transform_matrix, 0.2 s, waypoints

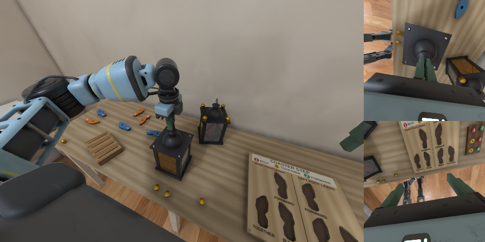R 438 -268 405, 0 0 -100, 0 -100 0, 110. L 486 213 260, 0 0 -100, 100 -2 0, 4. Base. Head 23 40. Camera 172 33 592, 70 30 -65, 39 -92 0
right matrix: 1.000 -0.001 -0.001 0.438 -0.001 -1.000 0.000 -0.268 -0.001 0.000 -1.000 0.405; gripper: 0.110
left matrix: 0.022 1.000 -0.002 0.486 1.000 -0.022 -0.004 0.213 -0.005 -0.002 -1.000 0.260; gripper: 0.004
base: 0.000 0.000 0.000
head: 0.400 0.705

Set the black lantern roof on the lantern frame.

left matrix: 0.022 1.000 -0.002 0.485 1.000 -0.022 -0.005 0.212 -0.005 -0.002 -1.000 0.255; gripper: 0.000
